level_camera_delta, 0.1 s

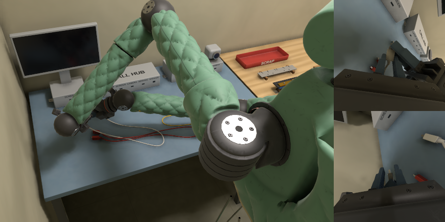R -308 949 962, -83 54 10, 55 79 29, 27. L -297 951 929, 11 65 75, 65 -62 44, 20. Base. Camera 1042, 3 69 73, 100 -5 0

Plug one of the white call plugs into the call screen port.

R500500501500500500501 L500500500500500500480 B500500500
